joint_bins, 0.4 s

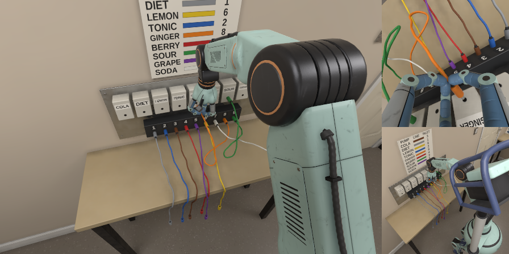R joints 2 26 78 0 60 -29, 581 -17 1047, 14 0 -99, 88 46 12, 1, tips 0 -6 134, 12 8 133, -4 3 135. Torso joints 262. Base. Camera 52 187 1515, 69 -20 -69, -28 -96 0

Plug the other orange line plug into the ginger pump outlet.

129 137 114 129 133 125 0 128 128 128 128 128 128 128 128 128 128 128 128 128
